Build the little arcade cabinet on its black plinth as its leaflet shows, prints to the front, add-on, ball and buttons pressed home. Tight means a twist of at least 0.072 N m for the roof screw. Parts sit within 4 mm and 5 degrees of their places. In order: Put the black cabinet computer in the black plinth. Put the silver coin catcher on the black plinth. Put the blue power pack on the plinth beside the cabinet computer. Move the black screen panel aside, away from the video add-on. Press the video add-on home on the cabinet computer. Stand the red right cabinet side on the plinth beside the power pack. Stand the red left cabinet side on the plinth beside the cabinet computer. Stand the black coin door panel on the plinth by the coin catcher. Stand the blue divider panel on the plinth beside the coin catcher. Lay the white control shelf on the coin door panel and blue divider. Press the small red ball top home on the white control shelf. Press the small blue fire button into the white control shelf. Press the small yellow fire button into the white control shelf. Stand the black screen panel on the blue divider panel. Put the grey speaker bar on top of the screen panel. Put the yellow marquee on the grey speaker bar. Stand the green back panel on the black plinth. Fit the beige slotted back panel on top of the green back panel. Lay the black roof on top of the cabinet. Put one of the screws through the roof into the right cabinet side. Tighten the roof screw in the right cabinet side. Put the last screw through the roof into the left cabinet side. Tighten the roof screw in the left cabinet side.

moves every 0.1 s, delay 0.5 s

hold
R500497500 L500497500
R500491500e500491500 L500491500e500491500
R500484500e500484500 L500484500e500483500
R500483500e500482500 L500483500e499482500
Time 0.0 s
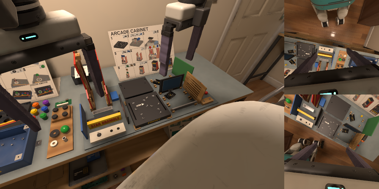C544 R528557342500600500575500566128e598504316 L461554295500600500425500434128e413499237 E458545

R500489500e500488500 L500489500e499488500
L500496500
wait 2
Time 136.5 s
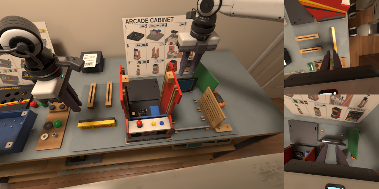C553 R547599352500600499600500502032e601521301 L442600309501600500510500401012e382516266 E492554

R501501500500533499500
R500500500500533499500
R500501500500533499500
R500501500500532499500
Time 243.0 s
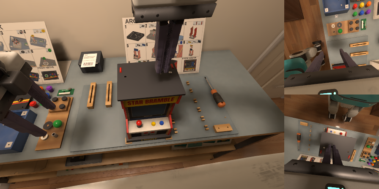C553 R510555311500600499403500477007e586499301 L434581288499600500490500599070e374502244 E492554

R481507503501481501500
R488507502500487500500
R493504501500492500500
R496502500
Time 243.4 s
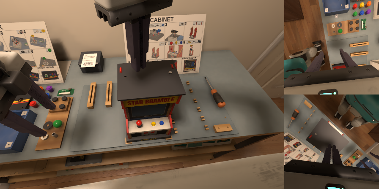C553 R496554313500600499426500433007e571500305 L434581288499600500490500599070e374502244 E492554

R499501500
hold
R501500500500500500500
R500500500
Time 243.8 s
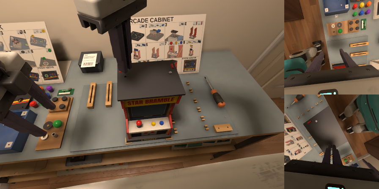C553 R488557314500600499446500416007e562503307 L434581288499600500490500599070e374502244 E492554

hold
hold
hold
hold
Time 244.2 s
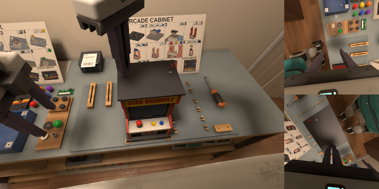C553 R488557314500600500448500415007e561503307 L434581288500600500490500599070e374502244 E492554

R500503500499500499500
R500506500498500497500
R500508500
R500508500
R500507500
R500507500
R500507500
R500506500
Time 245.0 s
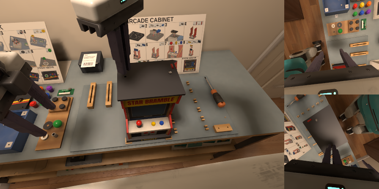C553 R488559314502600498448500415007e560504308 L434581288500600500490500599070e374502244 E492554

hold
hold
R500503500
R500505500
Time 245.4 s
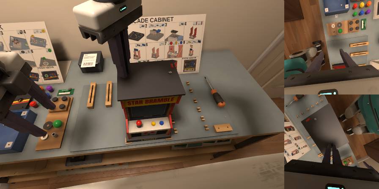C553 R488562314503600498448500415007e560506308 L434581288500600500490500599070e374502244 E492554

R500508500
hold
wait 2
R501505500501523501500e506495498
R501502500502547502500e509490496
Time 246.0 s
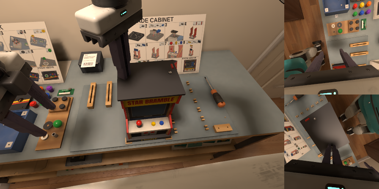C553 R488563314503600498448500415007e560506309 L434581288500600500490500599070e374502244 E492554

R500502500502555502500
R500501500501555501500e502490496
R500501500500556500500e502486494
R500501500499556500500
R500501500500555500500e500488494
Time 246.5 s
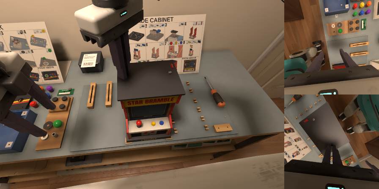C553 R488563314502600499436500423007e561505308 L434581288500600500490500599070e374502244 E492554

R500501500500555500500
R500501500500555500500e499486493
R500501500500555500500
R500501500500556500500e498486492
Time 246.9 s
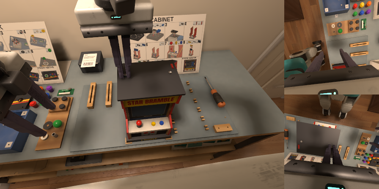C553 R488563314500600500400500496007e563500306 L434581288500600500490500599070e374502244 E492554

R500501500500556500500
R500501500500555500500e497485490
R500501500500555500500
R500501500500555500500e496485489
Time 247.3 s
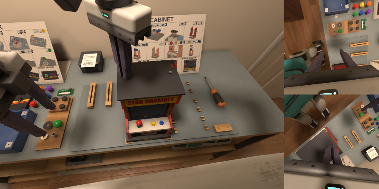C553 R488563314500600500431500572007e562495303 L434580288500600500490500599070e374502244 E492554

R500501500500555500500
R500501500500555500500e494484488
R500501500500555500500
R500500500500555500500e492484485
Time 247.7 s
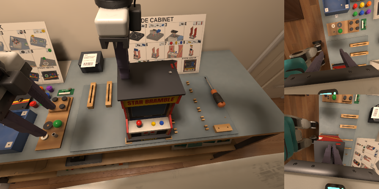C553 R488563314500600500508500600007e561488300 L434581288500600500490500599070e374502244 E492554

R500500501500556500500e495490490
R500500501500556500500e499499499
R500500501500555500500e500500500
R500500501500555500500e499499498
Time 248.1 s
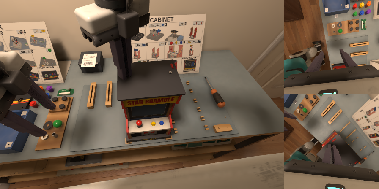C553 R488563314500600500580500560007e559482295 L434581288500600500490500599070e374502244 E492554

R500500501501555500500e500500500
R500500501501555500500
R500500501500552500510
R500500501500532500506
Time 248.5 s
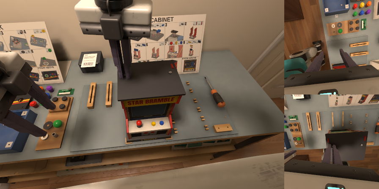C553 R488563314500600500598500480007e557478291 L434581288500600500490500599070e374502244 E492554

R500500500500511500500
hold
hold
hold
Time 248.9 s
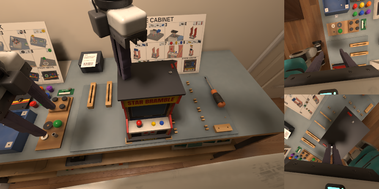C553 R488563314500600500550500414007e557477290 L434580288500600500490500599070e374502244 E492554

R500500500500495500500
R500498500500475500500e504505505
R500496500500454500500
R500497500500444500500e509514514
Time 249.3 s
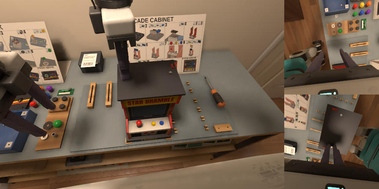C553 R488563314500600500523500403013e555475288 L434581288500600500490500599070e374502244 E492554

R501500501500443500500
R500501500500443500500e507515514
R500500500500443500500
R500500500500442500500e505515511
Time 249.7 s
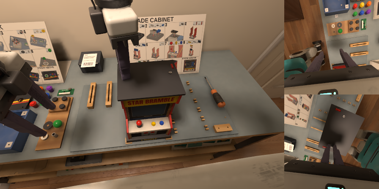C553 R488563314500600500539500408013e556476289 L434581288500600500490500599070e374502244 E492554

R500501500500442500500
R500500500500443500500
R500500500500443500500e502514509
R500500500501442500500
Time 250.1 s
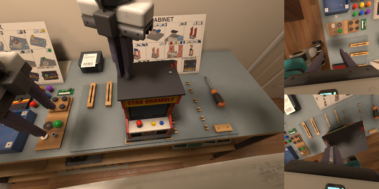C553 R488562314500600500595500470013e560483296 L434581288500600500490500599070e374502244 E492554

R500500500501442500500e501513507
R500500500500443499500
R500500500500443499500e499512507
R500501500500442500500
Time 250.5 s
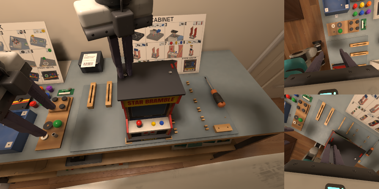C553 R488562314500600500584501554013e562491301 L434581288500600500490500599070e374502244 E492554

R500501500500442500500e500511505
R500501499500443500500
R499500500500443500500
R500500500500442500500e500510504
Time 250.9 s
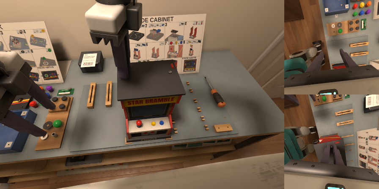C553 R488562314500600500512500599013e562496304 L434580288500600500490500599070e374502244 E492554

R500500500500442500500
R500499500501442500500
R500501500500443500500e500509503
R500502500500443500500
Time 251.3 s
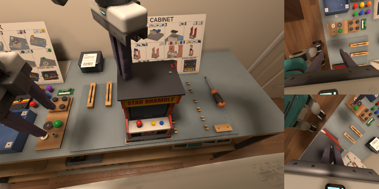C553 R488562314500600500431500572013e562502307 L434581288500600500490500599070e374502244 E492554

R500503499500446500486
R500502500500466500500
R500501500
hold
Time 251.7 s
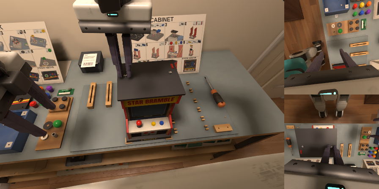C553 R488562314500600500400500493013e562507309 L434581288500600500490500599070e374502244 E492554

hold
hold
hold
hold
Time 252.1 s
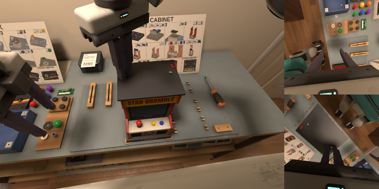C553 R488563314500600500430500428013e561511310 L434581288500600500490500599070e374502244 E492554

R500500500500524500500e502494498
R500500500500548500500
R500500500500556500500e502490497
R500500500500557500500
R500500500500557500500e502489496
R500500500500557500500
